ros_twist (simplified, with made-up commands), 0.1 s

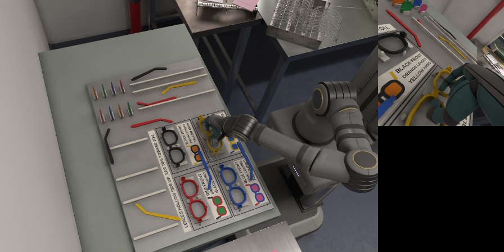R 387 -105 32, 14 1 -99, 2 -100 -1, 11, tips 15 22 91, 15 54 92, 5 37 53. Base. Camera 755 419 1088, -25 -46 -85, -93 35 9

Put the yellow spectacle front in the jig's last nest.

twist: {linear: {x: -0.006, y: 0.006, z: -0.026}, angular: {x: 0.02, y: -0.17, z: -0.05}}
gripper: {position: 0.000}
thumb: {thumb_x: 0.000, thumb_y: 0.000, thumb_z: 0.000}
index: {index_x: 0.000, index_y: 0.000, index_z: 0.000}
middle: {middle_x: 0.000, middle_y: 0.000, middle_z: 0.000}
cmd_vel: {linear: {x: 0.000, y: 0.000}, angular: {z: 0.00}}
